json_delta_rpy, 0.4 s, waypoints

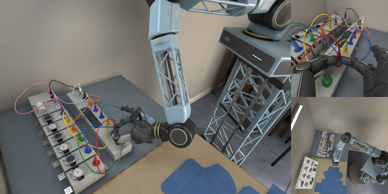R 727 181 74, 75 -52 -40, -57 -82 0, 3, tips 0 -16 159, 30 94 176, 0 11 162, -30 95 176. Base. Camera 756 662 612, -22 -76 -61, -97 21 9

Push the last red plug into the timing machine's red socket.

{"arm": {"position": {"x": 0.6, "y": -0.1, "z": -7.2}, "rotation": {"roll": -0.1, "pitch": -0.1, "yaw": 0.0}, "grip": 0.00, "thumb": {"thumb_x": 0.0, "thumb_y": 12.0, "thumb_z": -7.0}, "index": {"index_x": 0.0, "index_y": -4.3, "index_z": 1.8}, "middle": {"middle_x": 0.0, "middle_y": -19.1, "middle_z": -12.0}, "ring": {"ring_x": 0.0, "ring_y": -5.2, "ring_z": 1.9}}}
